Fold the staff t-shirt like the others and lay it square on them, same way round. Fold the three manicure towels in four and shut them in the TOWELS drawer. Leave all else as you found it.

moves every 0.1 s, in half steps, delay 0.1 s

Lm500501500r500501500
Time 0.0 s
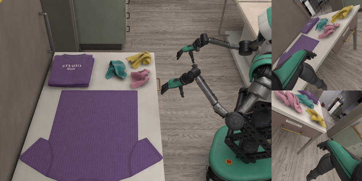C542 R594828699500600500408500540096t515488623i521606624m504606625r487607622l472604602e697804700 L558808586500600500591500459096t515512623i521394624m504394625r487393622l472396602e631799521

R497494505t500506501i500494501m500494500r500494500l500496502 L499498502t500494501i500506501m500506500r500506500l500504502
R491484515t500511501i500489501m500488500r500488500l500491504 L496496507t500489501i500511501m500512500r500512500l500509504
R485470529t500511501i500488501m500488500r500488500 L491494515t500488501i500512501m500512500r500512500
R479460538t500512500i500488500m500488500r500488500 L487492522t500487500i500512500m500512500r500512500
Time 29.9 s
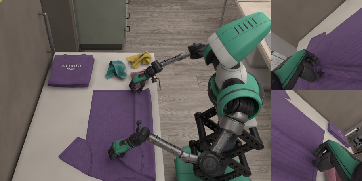C542 R503830616491600500400491501017t515532624i521563625m504564625r488559622l472561609e601788666 L477830492486599500599514499025t515473624i521433625m504433625r487432622l472430609e585799458

R475500500501500504500 L469500500
R473498501l501507500 L467500500
R469498500499500504500 L465500499
R467500500e481502488 L461500500
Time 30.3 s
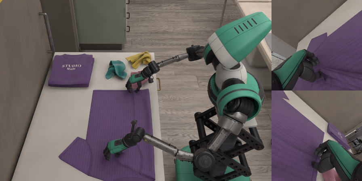C542 R498829616490599500401490501024t515527624i521566625m504566625r488566622l472569609e597790663 L471830492487599500599513499026t515473624i521433625m504433625r487432622l472430609e580798461

R465500499501500504500 L459498500
R465498501 L459498500
R471498499500500502500 L465500501
R477496500 L474500503
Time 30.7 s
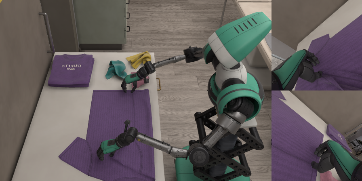C542 R490830616487599500401487501025t515527624i521566625m504567625r488567622l473569609e593791660 L462830492487599500599513499025t515473624i521433625m504433625r487432622l472430609e573795466

R490500501499500502500 L488498501
hold
hold
L500500498
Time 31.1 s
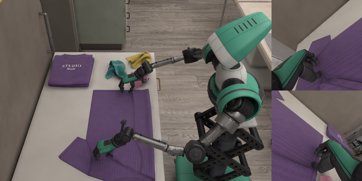C542 R487830616486599499401486501025t515527624i521566625m504567625r488567622l473569609e591791659 L459830492487599500599513499025t515473624i521433625m504433625r487432622l472430609e570794468

R500498500
L500500500
hold
hold
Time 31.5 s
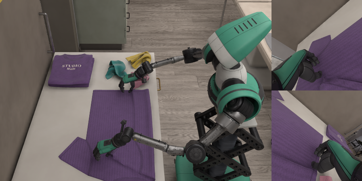C542 R487829616486599499401486501025t515527624i521566625m504567625r488567622l473569609e591791659 L458830492486599500599514499025t515473624i521433625m504433625r487432622l472430609e570794468

R496488499501500498500t500494500i500506500m500506500r500506500l500506500 L496486501501500498500t500506500i500494500m500494500r500494500l500494500
R492474500501500496500t500492500i500509500m500509500r500509500l500508500 L490472501501500496500t500508500i500492500m500492500r500492500l500492500
R485456500500500494500 L482454503500500494500
R481446499502498491500 L476446504500500492500t500504500
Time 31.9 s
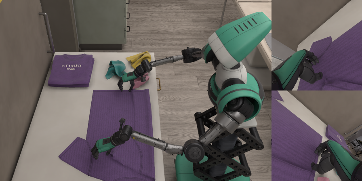C542 R486826616488599500401488501037t515521624i521573625m504573625r488574622l473576609e590790658 L457826492489599500599511499038t515479624i521427625m504427625r487426622l472424609e569792469

R481442497501498489500 L472438505500500492500
R479444499500500492500 L470440504500500492500
R479442499500500494500 L470442504500498494500
R479442499500500494500 L468442504500500494500
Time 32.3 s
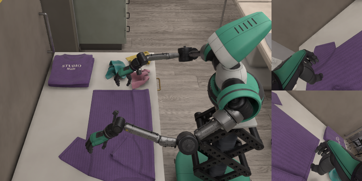C542 R482814616494600500400494500041t515519624i521575625m504575625r488576622l473577609e582787656 L451813493495600501600505499042t515482624i521425625m504425625r487424622l472423609e560784473

R477442498500500494500 L466444505500500494500
R477446498500500494500 L464446505499500494500
R481456499 L470456504499500496500
R487470499500500498500 L478468504500500498500
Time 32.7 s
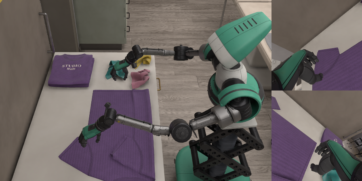C542 R477802616499600501400499500041t515519624i521575625m504575625r488576622l473577609e574782652 L444802494499600500600501499042t515482624i521425625m504425625r487424622l472423609e552770480

R494484500500500498500 L488484501
R498492499
hold
hold
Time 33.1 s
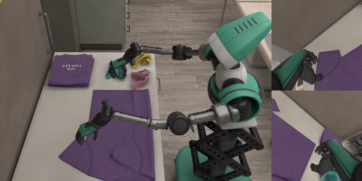C542 R476799615500600500400500500041t515519624i521575625m504575625r488576622l473577609e571780650 L442799494500600500600500499042t515482624i521425625m504425625r487424622l472423609e549762485

hold
B503500500
B509500500
B517500500
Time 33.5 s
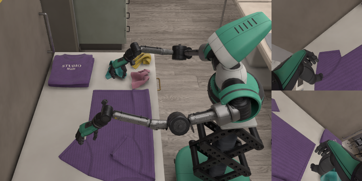C542 R475799616500600500400500500041t515519624i521575625m504575625r488576622l473577609e571780650 L441799494500600500600500499042t515482624i521425625m504425625r487424622l472423609e549763485

B523500500
B527500500
B530500500
B533500500
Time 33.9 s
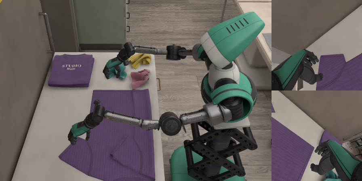C542 R465799616500600500400500500041t515519624i521575625m504575625r488576622l473577609e562780650 L431799494500600500600500499042t515482624i521425625m504425625r487424622l472423609e540763485

B534500500
B533500500
L500500500 B531500500
B528500500
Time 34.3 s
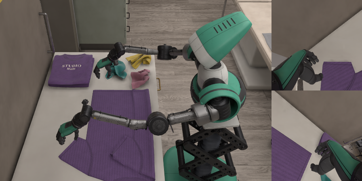C542 R450799616500600500400500500041t515519624i521575625m504575625r488576622l473577609e548780650 L416799494500600500600500499042t515482624i521425625m504425625r487424622l472423609e526763485

B523500500
B517500500
B511500500
hold
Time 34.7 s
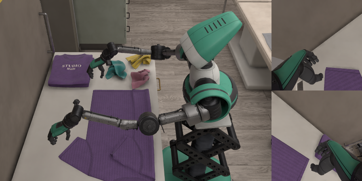C542 R441799616500600500400500500041t515519624i521575625m504575625r488576622l473577609e537780651 L407799494500600500600500499042t515482624i521425625m504425625r487424622l472423609e516763485

hold
hold
R502504500e499510496 L502504500
R498524500e496534491 L498524500e497530503
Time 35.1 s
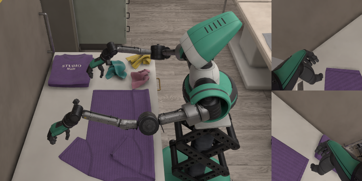C542 R441799616500600500400500500041t515519624i521575625m504575625r488576622l473577609e536780651 L407799494500600500600500499042t515482624i521425625m504425625r487424622l472423609e514763485

R498544499500500498500e495558487 L498546500500500498500e494558501
R498554499500500498500e493570487 L498558500e492574500
R500552500e494568491 L498554500e493574498
R500540500e492560494 L500542500500500500500e493568498
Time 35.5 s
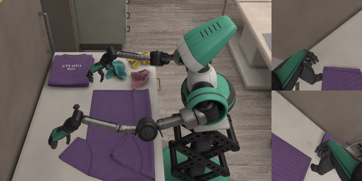C542 R441809616501600500400501500041t515519624i521575625m504575625r488576622l473577609e536791648 L407809494501600500600499499042t515482624i521425625m504425625r487424622l472423609e514773485

R502534501e491558496 L502534500e493564496
R502532501e490560494 L502530500e491566496
R500522500e486558493 L500518500e489566497
R500502500e486538493 L500500502500500502500e492542500
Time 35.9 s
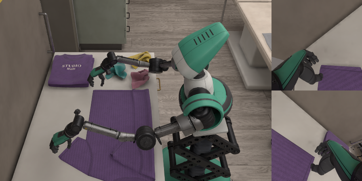C542 R441817616501600500400501500041t515519624i521575625m504575625r488576622l473577609e534804647 L407817494501600500600499500042t515482624i521425625m504425625r487424622l472423609e512788484

hold
R502490500500500502500
hold
L502504500
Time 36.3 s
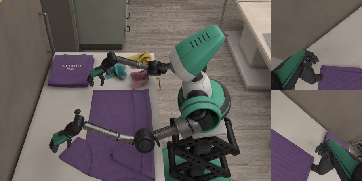C542 R441816616500600500400500500041t515519624i521575625m504575625r488576622l473577609e532808646 L407816494499600500600501500042t515482624i521425625m504425625r487424622l472423609e511793484

hold
Re504482522
R500498500e504462540
Re506452546
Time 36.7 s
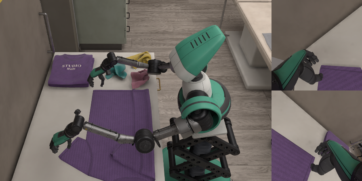C542 R441816616500600501400500500041t515519624i521575625m504575625r488576622l473577609e533807648 L407817494500600500600500500042t515482624i521425625m504425625r487424622l472423609e511794484

Re505452542
Re506450538
Re505450534
Re505456526
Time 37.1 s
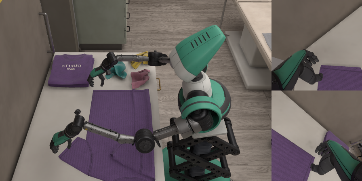C542 R441817616501600501400501500041t515519624i521575625m504575625r488576622l473577609e533797657 L407816494500600500600500500042t515482624i521425625m504425625r487424622l472423609e511794484

hold
hold
hold
hold
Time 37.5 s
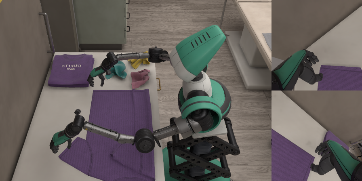C542 R441817616501600500400501501041t515519624i521575625m504575625r488576622l473577609e534791660 L407816494500600500600500500042t515482624i521425625m504425625r487424622l472423609e511793484

R500498500500500502500
R500502500 L500504500
R500510500 L502512500
R500522500 L503524497
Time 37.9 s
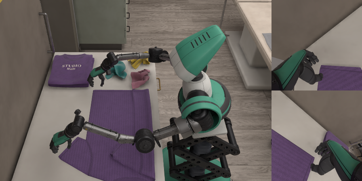C542 R441817616500600501400500501041t515519624i521575625m504575625r488576622l473577609e534791660 L407817494500600500600500500042t515482624i521425625m504425625r487424622l472423609e511794484

R498534500 L503534497
R497540503 L505538497
R497542503 L505542497
R498538500 L505538495
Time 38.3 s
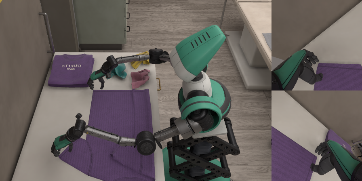C542 R440824617500600501400500501041t515519624i521575625m504575625r488576622l473577609e535793660 L408824494500600500600500500042t515482624i521425625m504425625r487424622l472423609e513797484

R500530500 L505530497
R500518500 L501518498498502500500
R500508502
hold
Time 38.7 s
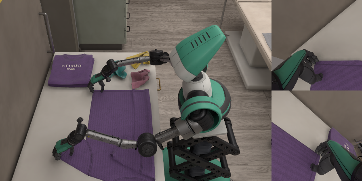C542 R440830616500600500400500501041t515519624i521575625m504575625r488576622l473577609e536796659 L408830493500600500600500499042t515482624i521425625m504425625r487424622l472423609e515800483

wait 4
R500498498
hold
R500498500
hold
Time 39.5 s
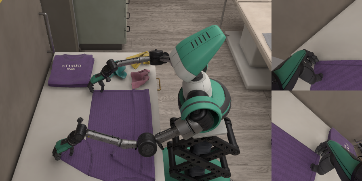C542 R440830616500600500400500501041t515519624i521575625m504575625r488576622l473577609e536796659 L408830493500600500600500499042t515482624i521425625m504425625r487424622l472423609e515800483

hold
R500500500 L502500500
R500502500 L502502500
R500504500 L500504500
R500506500 L500506500
R500506500 L500506500
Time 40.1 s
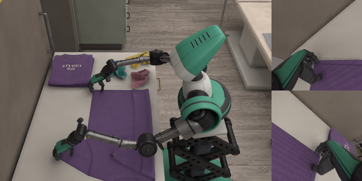C542 R440830617500600500400500501041t515519624i521575625m504575625r488576622l473577609e536796659 L408831493500600500600500499042t515482624i521425625m504425625r487424622l472423609e515800483

R502506500 L500506500
R502506500 L502508500
R500506500
R500508500 L500508500i499499501
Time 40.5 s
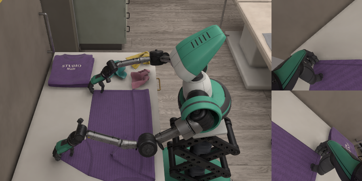C542 R440831617500600500400500501041t515519624i521575625m504575625r488576622l473577609e536796659 L408831493499600500600501499042t515482624i521425625m504425625r487424622l472423609e515801483

Rt500499500
hold
Rt500498501
Lm499499500
Rt500500501i500498500m500498500r500497499l500499500 Lt501498500i500503500m500502500r500503500l500502500
R502508500t500504500i500496500m500495500r500494499l500496500 L504510499t501495500i500506500m500505500r500506500l500505500
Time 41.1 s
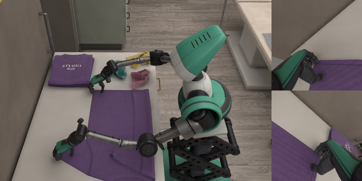C542 R440831617500600500400500501041t515519624i521575625m504576625r488576622l473577609e536796659 L408831493499600500600501498042t515482624i521425626m504425625r487424622l472423609e515801483

R504508499t500505500i500496500 L506510499
R506508500i500496500m500495500r500495500l500496500 L508510498t500495500i500506500m500505500r500506500l500505500
R506508500t501504500i500496500m500495500r500496500l500495500 L508510498t500496500i500506500m500505500r500506500l500505500
R506508500t500504500i500496500m500495500r500496500 L508510500t500496500i500506500m500505500r500506500l500505500
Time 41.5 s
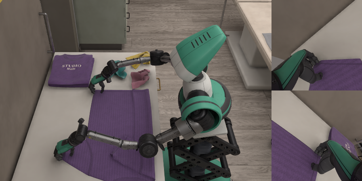C542 R441831616500600500400500501033t515523624i521571625m504570625r488570621l473573609e537796659 L409831493499600500600501499033t515478624i521430626m504430625r487431622l472428609e516802483

R506508500t500504500i500496500m500495500r500496500l500495500 L508510500t500496500i500507500m500505500r500506500l501505500
R506508500t500504500i500496500m500495500r500496500l500495500 L508510500t500496500i500507499m500505500r500506500l501505500
R506508500t500503500i500496500m500495500r500496500l500495500 L508510500t500496500i500507499m500505500r500506500l500505500
R507508502t500503500i500496500m500495500r500496500l500495500 L508510500t500496500i500506500m500505500r501506500l500505500
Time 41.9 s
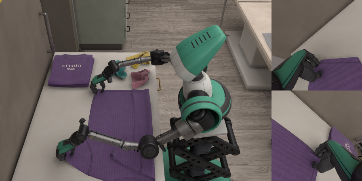C542 R442832616500600500400500501022t515528624i521566625m504564625r488565621l472567609e538796660 L411831493499600500600501499021t515473624i521437626m504436625r487438622l473434609e517804482

R507508502498500500500t501503500i500495500m500495500r500496500l500495500 L508510500t500496500i500504500m500505500r501506500l500505500
R508506500i500495500m500495500r500496500l500495500 L508510500t500496500i500505500m500505500r500506500l500505500
R508508500500500500500t500502501i500495500m500495500r500496500l500494500 L508510500t500496500i500506500m500505500r500506499l500505500
R508508500t500502501i500495500m500495500r500496500l500494500 L508510500t500496500m500505500r500506499l500505500
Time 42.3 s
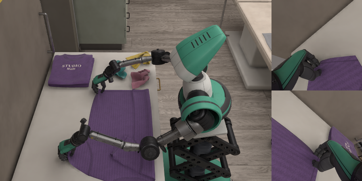C542 R444832617499600500400499501012t515533624i521561625m504558625r488560621l472561609e539796661 L412831493499600500600501499009t515467624i521443625m504442625r488446622l472441609e518805481

R508508500t500502501i500495500m500495500r500496500l500494500 L510510498t500496500i500506499m500505500r500505500l500505500
Rt500503501i500494500m500495500r500496500l500494500 Lt500495500i500507499m500505500l500505500
Rt500503501i500494500m500494500r500496500l500494500 Lt500495500m500505500l500505500
Rt500504500i500493499m500494499r500495500 Lt500494500i500501500m500506500
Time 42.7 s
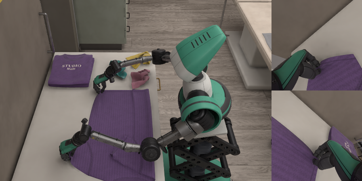C542 R445831616499600500400499501002t515537624i521556626m504553626r488555621l472553610e540796662 L414831493499600500600501499001t515464625i521448626m504448626r487452622l472447609e519806481

Rt500506500i500491498m500494499r500495500 L502512500t501490497i500506498m500503498
Rt500509498i500493498m500496498r500495500 Lt503474490i499516494m501508496l501501500
Rt502525490i498484494m501491495 Lt505460479i497524488m501512493
Rt505539479i497476489m502487492 Lt505456475i495526487m501514493
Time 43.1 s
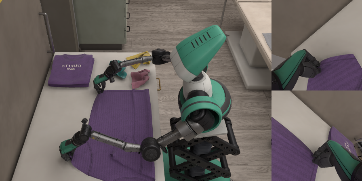C542 R445831616499600500400499501000t515538626i522553627m503551627r488549622l472549610e540796662 L414831493499600500600501499000t516463625i523448626m504450626r487453622l472450609e519806481

Rt506544475i497473487m502485492 Li493523488
hold
R500508502t507542475 L500510498i496525487
R500504502m503485492 L500504498
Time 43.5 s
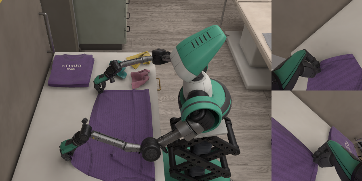C542 R445831616499600500400499501000t514541625i522552626m503550626r488547621l472549610e540796662 L414831493499600500600501498000t514461625i522449626m505450626r487453622l473451609e519806481

R500498502 L502498500501498498500
R503492503501500498500 L504486499501498498500
R505484503 L508476498
R507482502500500502500i496474487 L510470499
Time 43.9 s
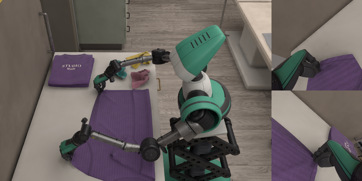C542 R445831617500600500400500501000t514542625i522552626m503550627r488547621l472549610e540796662 L414831493500600500600500499000t514461625i522449626m505449626r487453622l473451609e519806481

R506484500 L511472501499500502500
R506486500499500504500 L511472501499500504500
R506486500500500506500 L513474501501500506500
R508490500500500506500 L512472499501500506500
